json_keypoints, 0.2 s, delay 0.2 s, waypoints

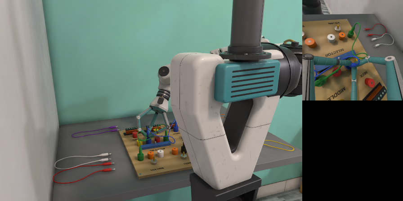R 497 -24 30, -32 56 -76, 87 50 0, 5, tips 0 -9 165, 4 7 166, -4 7 166. Base. Camera -342 344 516, 86 -41 -31, -43 -90 -1
{"arm": {"points": [535.2, -91.3, 121.6, 486.5, -30.0, 29.8, 507.9, -17.8, 29.9], "thumb": [0.0, -9.5, 165.4], "index": [4.1, 7.2, 166.0], "middle": [-4.3, 7.3, 166.2]}, "base": [0.0, 0.0, 0.000]}

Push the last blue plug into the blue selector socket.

{"arm": {"points": [539.8, -98.1, 116.7, 490.4, -36.1, 25.8, 511.5, -24.1, 25.8], "thumb": [0.0, 5.7, 156.7], "index": [-8.9, -5.0, 155.3], "middle": [8.2, -4.7, 155.7]}, "base": [0.8, 0.3, 0.001]}
